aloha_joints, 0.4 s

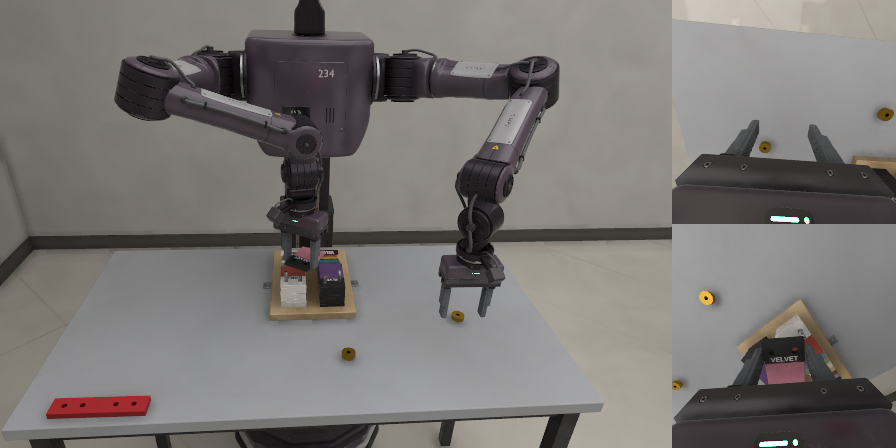R joints 98 16 -111 121 -70 -3 44, 320 -27 986, 0 0 -100, -53 -85 0, 57. L joints 102 51 -125 97 -63 4 -47, 480 298 954, -1 0 -100, -2 -100 0, 70. Torso joints 836. Base. Camera 1225 -47 1553, -88 9 -47, 9 100 3
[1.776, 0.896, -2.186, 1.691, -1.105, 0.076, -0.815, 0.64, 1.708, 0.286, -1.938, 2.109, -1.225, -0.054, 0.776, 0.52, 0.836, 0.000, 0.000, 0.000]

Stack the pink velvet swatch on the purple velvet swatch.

[1.761, 0.894, -2.180, 1.675, -1.100, 0.068, -0.826, 0.64, 1.711, 0.043, -1.928, 1.946, -1.193, -0.003, 0.353, 0.43, 0.837, 0.000, 0.000, 0.000]
